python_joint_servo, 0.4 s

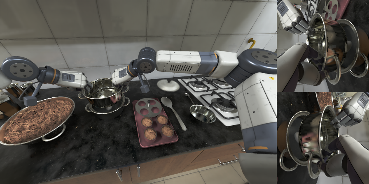R joints 112 34 -98 106 90 -43 -23, 564 1 1020, 57 1 -82, -1 100 1, 0, tips 16 41 123, 22 54 126, 8 54 124, -10 43 56, -22 41 51. L joints 110 62 -96 109 109 -49 -56, 564 185 1019, 57 -2 -82, 1 100 -1, 0, tips 17 -40 123, 24 -54 126, 7 -54 124, -10 -42 56, -22 -42 51. Torso joints 574. Base. Head -10 37. Camera 136 -15 1300, 79 -14 -60, -17 -98 0
right.servo_j([1.961, 0.599, -1.707, 1.855, 1.566, -0.757, -0.404])
right.gripper.move(0.000)
right.move_thumb(0.016, 0.041, 0.123)
right.move_index(0.022, 0.054, 0.126)
right.move_middle(0.008, 0.054, 0.124)
right.move_ring(-0.010, 0.043, 0.056)
right.move_little(-0.022, 0.041, 0.051)
left.servo_j([1.928, 1.075, -1.673, 1.903, 1.901, -0.852, -0.978])
left.gripper.move(0.000)
left.move_thumb(0.017, -0.040, 0.123)
left.move_index(0.024, -0.054, 0.126)
left.move_middle(0.007, -0.054, 0.124)
left.move_ring(-0.010, -0.042, 0.056)
left.move_little(-0.022, -0.042, 0.051)
torso.move(0.574)
base.move(0.000, 0.000, 0.000)
head.move(-0.175, 0.647)

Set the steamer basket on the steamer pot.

right.servo_j([1.943, 0.605, -1.728, 1.884, 1.500, -0.738, -0.366])
right.move_thumb(0.015, 0.064, 0.113)
right.move_index(0.020, 0.037, 0.119)
right.move_middle(0.005, 0.041, 0.117)
right.move_ring(-0.010, 0.043, 0.055)
right.move_little(-0.021, 0.041, 0.052)
left.servo_j([1.911, 1.084, -1.689, 1.933, 1.844, -0.823, -0.951])
left.move_thumb(0.015, -0.062, 0.113)
left.move_index(0.020, -0.038, 0.119)
left.move_middle(0.006, -0.043, 0.118)
left.move_ring(-0.011, -0.042, 0.056)
